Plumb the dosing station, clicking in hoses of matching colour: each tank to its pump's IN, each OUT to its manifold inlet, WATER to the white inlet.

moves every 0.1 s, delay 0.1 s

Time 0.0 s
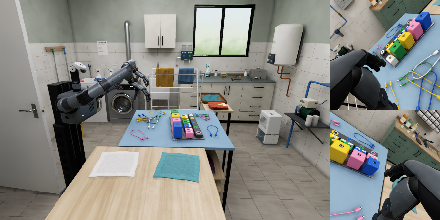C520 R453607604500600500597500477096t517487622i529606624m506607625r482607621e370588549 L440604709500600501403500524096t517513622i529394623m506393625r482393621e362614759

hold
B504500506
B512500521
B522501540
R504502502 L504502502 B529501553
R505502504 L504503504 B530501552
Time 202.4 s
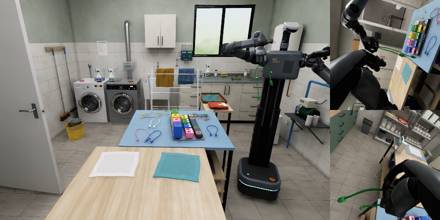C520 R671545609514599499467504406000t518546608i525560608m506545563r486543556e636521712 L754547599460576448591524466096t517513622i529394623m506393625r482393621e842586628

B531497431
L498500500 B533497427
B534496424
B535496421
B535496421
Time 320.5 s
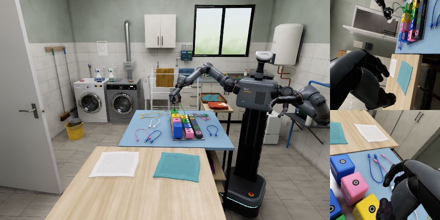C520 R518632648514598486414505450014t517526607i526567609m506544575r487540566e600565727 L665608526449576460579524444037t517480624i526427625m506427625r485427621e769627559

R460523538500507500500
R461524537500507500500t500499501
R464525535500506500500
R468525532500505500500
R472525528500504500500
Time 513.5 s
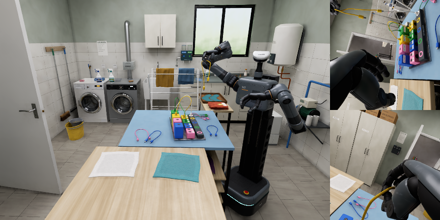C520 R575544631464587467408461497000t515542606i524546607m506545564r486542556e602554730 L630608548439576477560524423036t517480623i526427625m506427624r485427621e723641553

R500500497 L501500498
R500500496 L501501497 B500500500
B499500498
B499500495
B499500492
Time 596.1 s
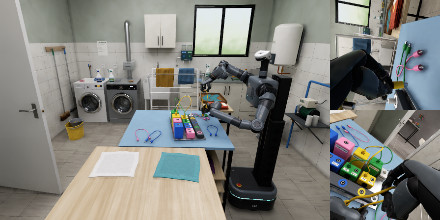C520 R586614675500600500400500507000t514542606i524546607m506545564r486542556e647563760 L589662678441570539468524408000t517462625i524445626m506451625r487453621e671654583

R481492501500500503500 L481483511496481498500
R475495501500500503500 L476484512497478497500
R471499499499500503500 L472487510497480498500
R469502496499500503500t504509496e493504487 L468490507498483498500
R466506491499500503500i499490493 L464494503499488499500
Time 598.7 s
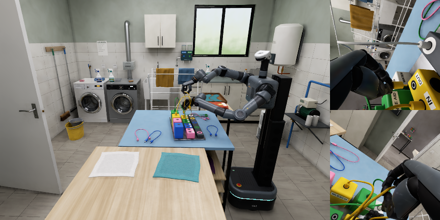C520 R542615667485599498401485507000t514541606i524546608m506545564r486542556e637574734 L543654678434575503513516402000t517462625i524445626m506452625r487453621e642640601

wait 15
L501503499
L500506498
L500508498
L500507499
L500506499
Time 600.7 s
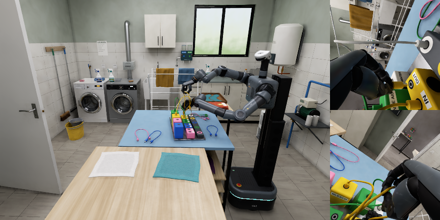C520 R542615667485599498401485507000t514541606i524546608m506545564r486542556e637574734 L543656678434575504513516402000t517462625i524445626m506452625r487453621e643641601

L500505499
L501504500
L500504501
L499505502
L498505503
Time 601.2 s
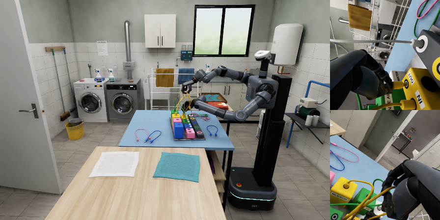C520 R542615667485599498401485507000t514541606i524546608m506545564r486542556e637574734 L543659678434575504513516402000t517462625i524445626m506452625r487453621e644642601

hold
L499504501
hold
hold
hold
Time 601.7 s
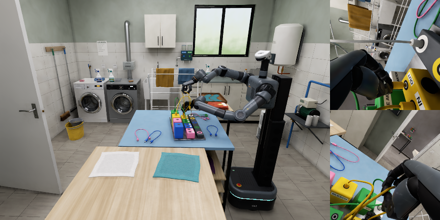C520 R542615667485599498401485507000t514541606i524546608m506545564r486542556e637574734 L543660679434575504513516402000t517462625i524445626m506452625r487453621e644642602

hold
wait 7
L499504500
L499508500
L499513499499500498500
L499517498
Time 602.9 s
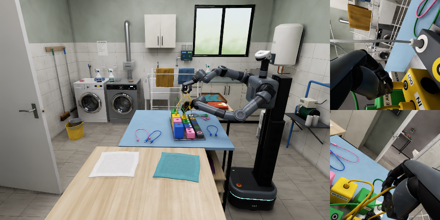C520 R542615667485599498401485507000t514541606i524546608m506545564r486542556e637574734 L543661679434575504513516402000t517462624i524445626m506452625r487453621e644642602

R499501500 L498518498
L498522498498500498500
L498525498498500497500
L496525497498500497500
L496525496
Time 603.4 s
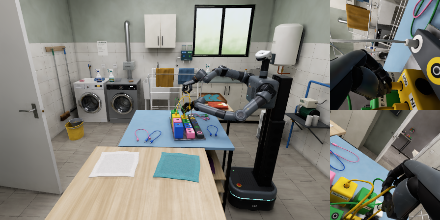C520 R543615667485599498401485507000t514541606i524546608m506545564r486542556e637574734 L543663679434575504512516402000t515460624i524444626m506452625r487453621e644643603

L496525496
L496525496497499496500
hold
hold
L496525495
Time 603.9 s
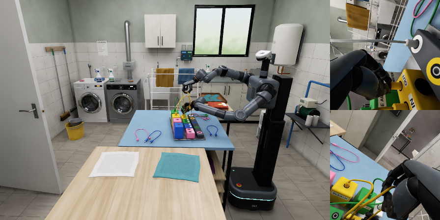C520 R543615667485599498401485507000t514541606i524546608m506545564r486542556e637574734 L543663679435575504513516402000t514460624i524444626m506452625r487453621e644643603

hold
hold
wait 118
L497518496499500499500t503492498i499508498m500502499r500499500
L498512497500500500500t503500499i500501499m500495500r499492500
L499505498t503510500i501492499m500487501r499486500
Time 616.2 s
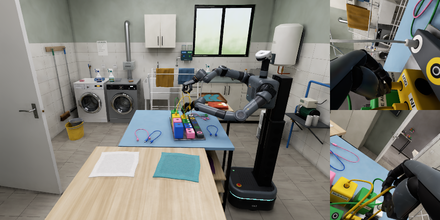C520 R543615667485599498401485507000t514541606i524546608m506545564r486542556e637574734 L543663679434575504512517402000t514460624i524444626m506451625r487452621e644643603

L500499499t502515500i501488499m500482500r498483500
L500496501t502515500i501489498m500483499r499489499
Li501493499m500491499r499492500
R502499501 L503497501t500503500i500498500
R503500501500498500500 L505499500
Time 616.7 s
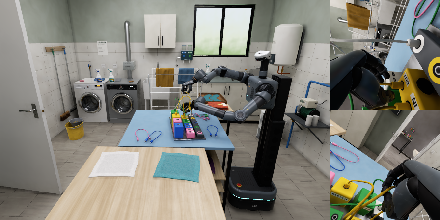C520 R542615667485599498401485506000t514541606i524546608m506545564r486542556e637574734 L543662679435576504513516402028t517475623i526431624m506431624r486434621e644643602

R504501501500495500500 L510499501t500499500i500501500m500501500
R505501501500493499500 L517499503t500499500i500501500
R508501501501490499500 L523498503
R510500502501488499500 L526498503
R512500502501485499500 L524499503
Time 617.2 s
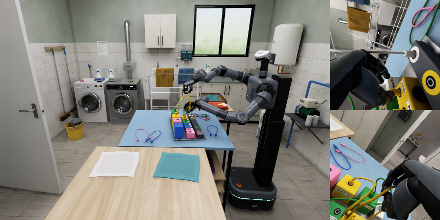C520 R545616667486599497401486493000t514541606i524546608m506545564r486542556e637574739 L551661680434575503513516402026t517475623i525432625m506432624r486432621e647645599

R513501502501483499500 L520500503
R513502502502480499500e505499519 L527500503
R514502503502478498500 L539499504
R516502502502478498500 L547498504500501500500
R516502501502478498500 L549496503t500503500i500497500m500497500r500497500
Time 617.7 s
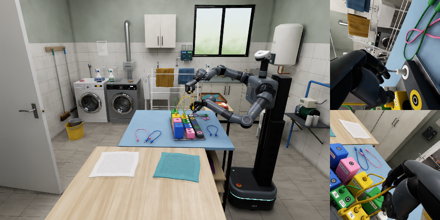C520 R552616669490599496410490459000t514541606i524546608m506545564r486542556e639574749 L568660682434575504513516402026t517475623i525432625m506432624r486432621e654649593

R515502502502478498500 L547493500500502499500
R514503502502477499500 L542489496501503499500m500497500r500497500
R513505502502477499500 L535483489502505499500t500505500i500495500m500495500r500495500
R512505501502478498500 L529477484503506498500t500502500i500498500m500497500r500497500
R512506501502479498500 L523472479504507498500t500506500i501494500m500494500r499494500
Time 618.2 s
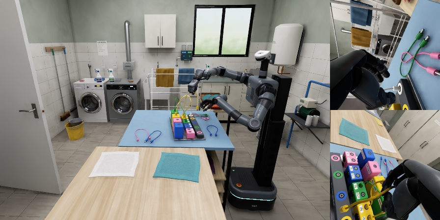C520 R560618670494600496435494424000t514541606i524546608m506545564r486542556e640577756 L591654680435576509508518402035t517479624i526427625m506427624r485427621e666652585

R512509501502480498500e498507499 L517469476504508499500
R510512501502482498500 L512474479503507499500
R510513501502483499500 L507482486502505499500i500499500
R509516503501485499500 L503491494
R507518503501487499500
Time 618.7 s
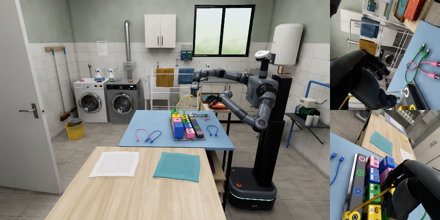C520 R566624670498600498465498406000t514541606i524546608m506545564r486542556e639582755 L599641670438576521497524403045t517484624i526422625m506422624r485422621e671648575

R506518502501490499500
R506517500501492499500
R505515500501494499500
R503512500501496500500
R502510500501497500500
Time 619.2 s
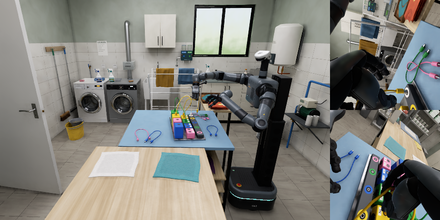C520 R569633671500600500481500402000t514541606i524546608m506545564r486542556e638588755 L599641670439576521497524403045t517484624i526422625m506422624r485422621e671648575

R502508500
R501504500 L500500499
hold
hold
hold
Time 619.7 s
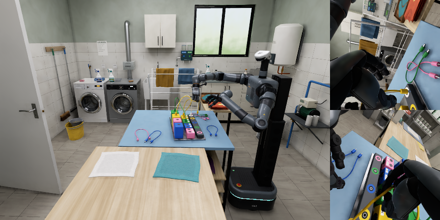C520 R570636671500600500483500402000t514541606i524546608m506545564r486542556e638590755 L599641670439576521497524403045t517484624i526422625m506422624r485422621e671648575

hold
hold
R500500501 L500500501
hold
hold
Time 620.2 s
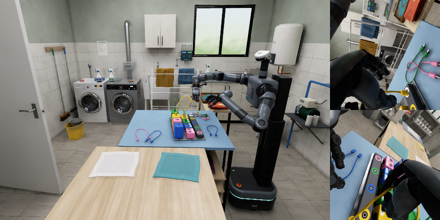C520 R570636671500600500483500402000t514541606i524546608m506545564r486542556e638590755 L599641670439576521497524403045t517484624i526422625m506422624r485422621e671648575

hold
hold
hold
hold
hold
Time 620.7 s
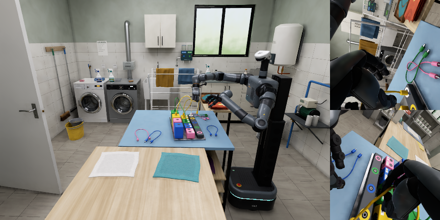C520 R570636671500600500483500402000t514541606i524546608m506545564r486542556e638590755 L599641670439576521497524403045t517484624i526422625m506422624r485422621e671648575

hold
R500499501 L500500501
hold
hold
hold
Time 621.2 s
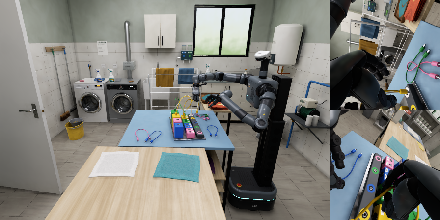C520 R570635672500600500483500402000t514541606i524546608m506545564r486542556e638590755 L599641671439576521497524403045t517484624i526422625m506422624r485422621e671648575

hold
hold
hold
R501500499
hold
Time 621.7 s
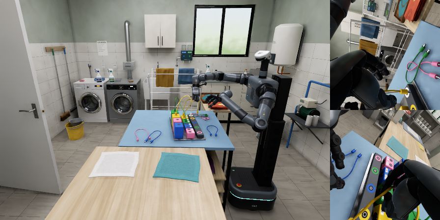C520 R570635672500600500483500402000t514541606i524546608m506545564r486542556e638590755 L599641671439576521497524403045t517484624i526422625m506422624r485422621e671648575

hold
R500500500
hold
hold
hold
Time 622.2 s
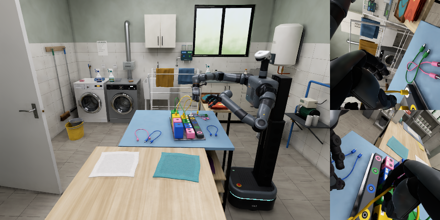C520 R570635671500600500483500402000t514541606i524546608m506545564r486542556e638590755 L599641671439576521497524403045t517484624i526422625m506422624r485422621e671648575

hold
hold
hold
hold
hold
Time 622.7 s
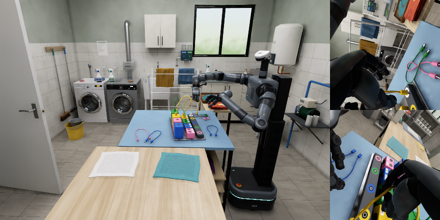C520 R570635671500600500483500402000t514541606i524546608m506545564r486542556e638590755 L599641671439576521497524403045t517484624i526422625m506422624r485422621e671648575

hold
hold
hold
hold
hold
